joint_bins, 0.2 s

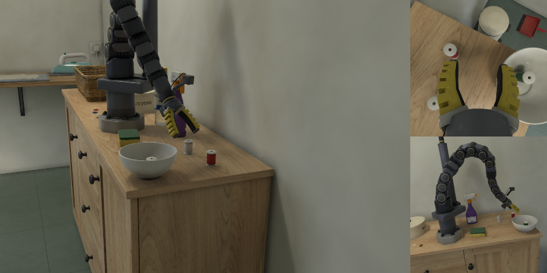R joints -50 14 16 34 -11 -12 144, 266 363 108, 27 61 -74, 92 -40 0, 54. Camera 1244 775 412, -90 -32 -29, -35 94 3

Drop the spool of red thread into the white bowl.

114 133 131 128 114 121 133 152
